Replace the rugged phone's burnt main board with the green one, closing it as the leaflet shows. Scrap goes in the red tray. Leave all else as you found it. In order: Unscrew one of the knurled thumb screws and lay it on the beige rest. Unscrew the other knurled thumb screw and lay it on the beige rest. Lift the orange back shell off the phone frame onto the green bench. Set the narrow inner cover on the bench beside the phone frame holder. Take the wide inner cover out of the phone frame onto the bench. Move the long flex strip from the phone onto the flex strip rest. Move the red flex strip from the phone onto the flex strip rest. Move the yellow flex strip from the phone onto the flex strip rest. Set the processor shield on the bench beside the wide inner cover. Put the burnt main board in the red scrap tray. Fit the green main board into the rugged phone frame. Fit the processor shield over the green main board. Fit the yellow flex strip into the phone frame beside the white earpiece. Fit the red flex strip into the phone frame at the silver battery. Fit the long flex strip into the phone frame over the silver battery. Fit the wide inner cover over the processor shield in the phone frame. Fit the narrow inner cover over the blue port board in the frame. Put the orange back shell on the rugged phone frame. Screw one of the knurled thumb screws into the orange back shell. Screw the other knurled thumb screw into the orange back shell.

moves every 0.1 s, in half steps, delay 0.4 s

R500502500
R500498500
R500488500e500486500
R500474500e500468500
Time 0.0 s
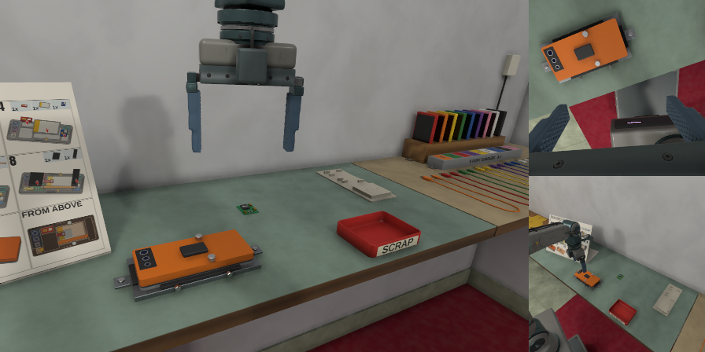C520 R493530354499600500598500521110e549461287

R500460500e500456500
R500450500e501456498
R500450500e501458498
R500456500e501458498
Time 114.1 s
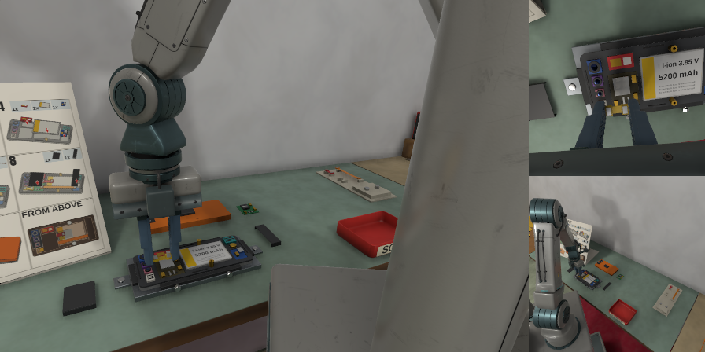C520 R468570354500600500593500536025e518441338

R588496607500542500500
R588496609501540498500
R586498608501540498500
R586502608501540498500
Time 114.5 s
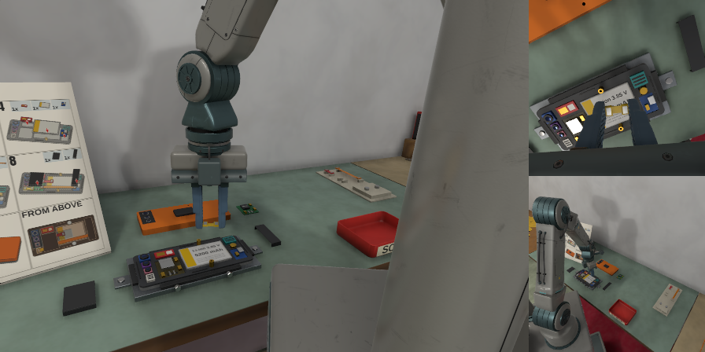C520 R485567375500600500600500506025e528440344

R586502608502538501500
R586504608502538501500
R587504606501538498500
R586506608501538498500
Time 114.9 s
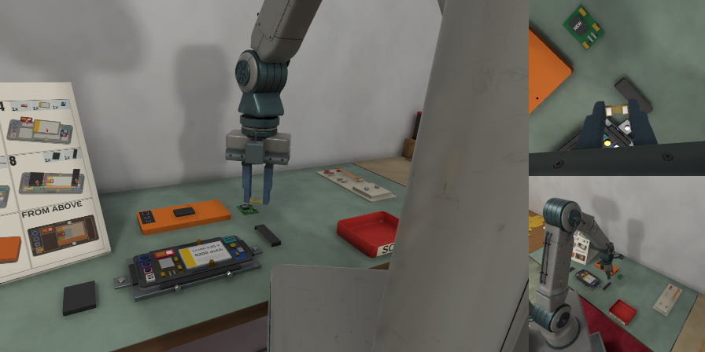C520 R503566398500600499597500476025e533441353

R586508608503538499500
R587510606502540501500
R585512605500540500500
R584514607500538500500
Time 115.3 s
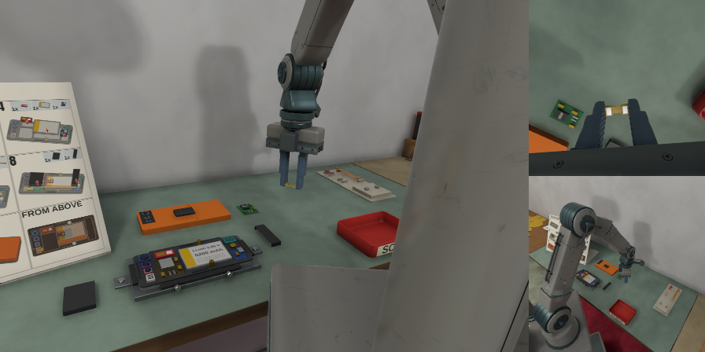C520 R521566421500600499586499450025e538447365

R583518604503538499500
R578522596503536499500
R566524584501532498500
R548528560500522500500
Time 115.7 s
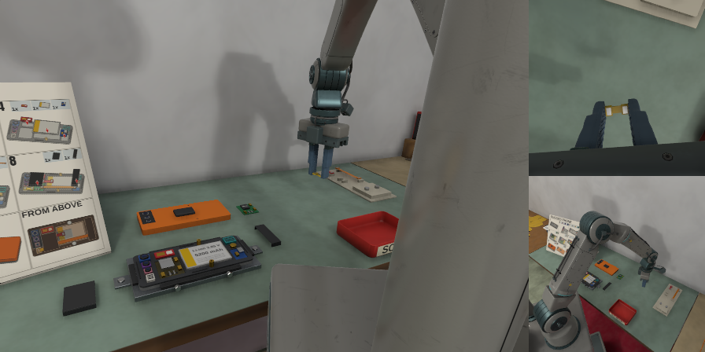C520 R538568444500600499568499427025e543457379

R530528537502512501500
R512518516
R504508506
hold
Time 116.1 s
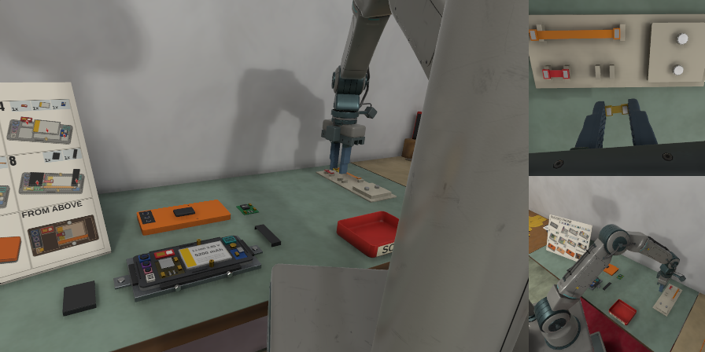C520 R554572464500600499548499412025e548470391

hold
R500510500
R500516500
R500518500
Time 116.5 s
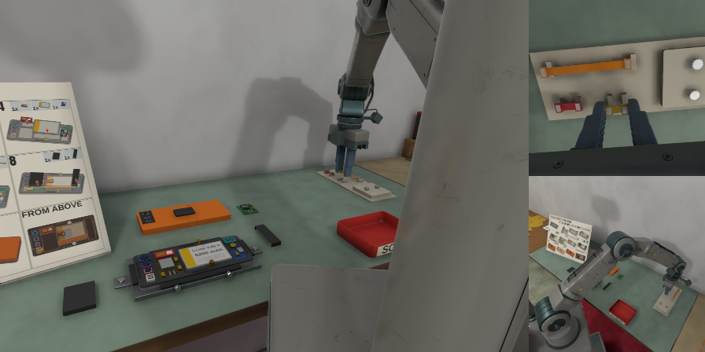C520 R557575467500600500545500411025e549473393

R500512500
R501508498
hold
R500504500
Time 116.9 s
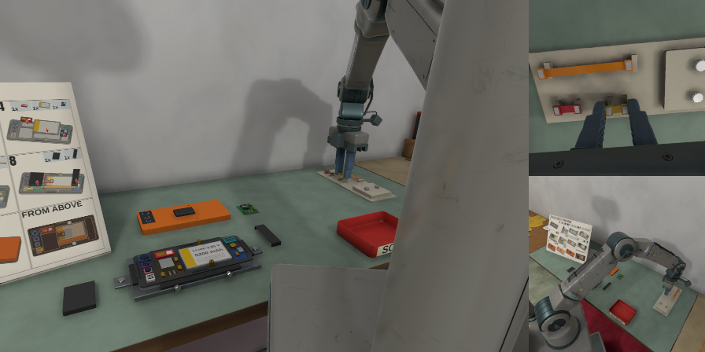C520 R557578467500600500545500411025e549474393

hold
hold
hold
R500502500500502500510
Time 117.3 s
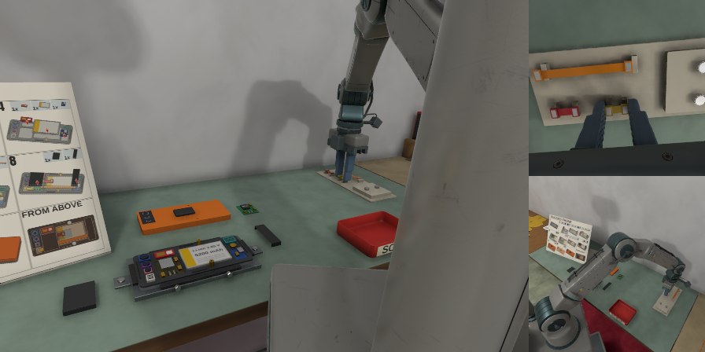C520 R557578467500600500545500411025e549474393

hold
hold
hold
hold
hold
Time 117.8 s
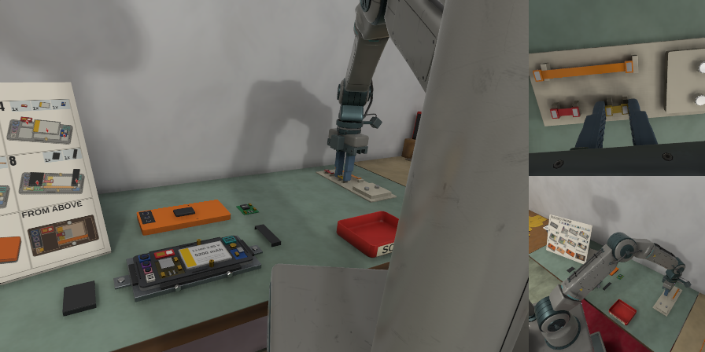C520 R557579467500600500545500410035e549474394

R500498500
R500494500
R500490500
R497484497500496500500
R489476484500480500500
R474470469500462500495
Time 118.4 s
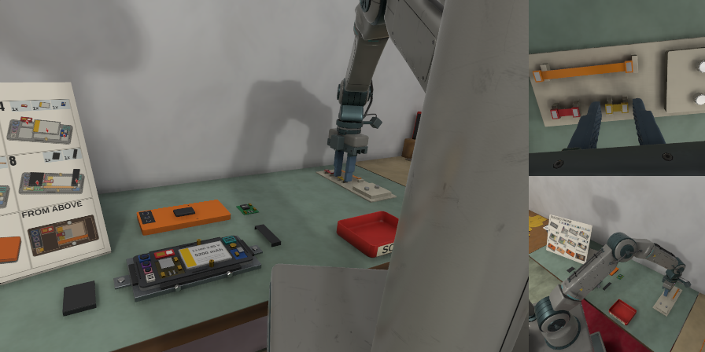C520 R557578467500600500545500410035e549474393

R453472442500440500500
R434474421498422499500
R421480406498414499500
R416484402497414501500
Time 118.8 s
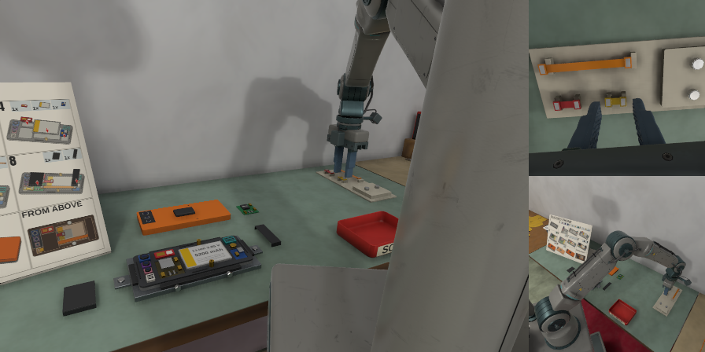C520 R555574465500600500553500415035e548469390

R417490400497416501500
R418492398499418502500
R416494397499418502500
R415496399498420499500
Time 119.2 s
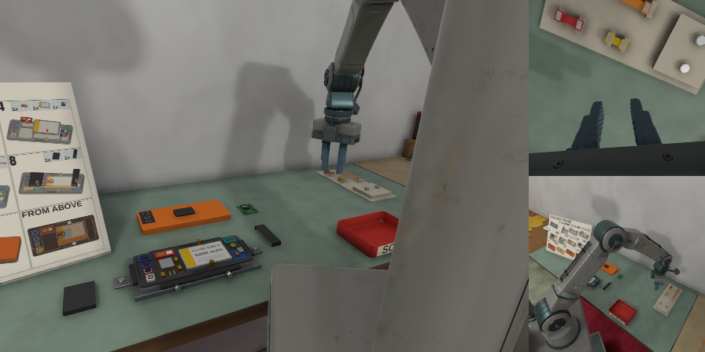C520 R541568448500600500590500457030e546455378

R415498401498420499500
R415500399497422501500
R415500399497422501500
R415502399498422499500
